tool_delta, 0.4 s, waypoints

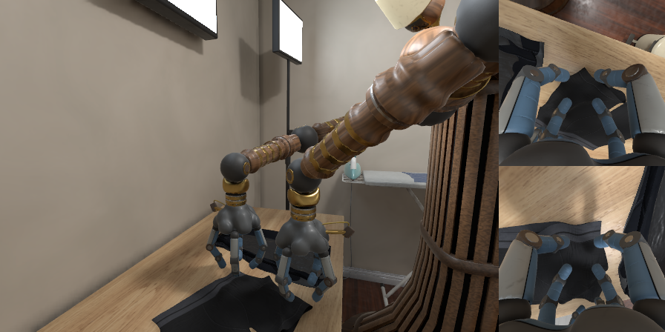R -41 400 709, 0 100 0, 100 0 -4, 66, tips 0 -43 179, 42 0 179, 0 43 179, -42 0 179. L 123 402 597, -1 100 0, 67 1 -74, 66, tips 0 43 179, 43 0 179, 0 -43 179, -43 0 179. Camera 465, 0 16 99, 100 2 0

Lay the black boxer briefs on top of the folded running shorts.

R500498544500501500499t500500500i501500500m500500500r500500500 L485486542499501499501t500500501i500500500m500500501r500500501
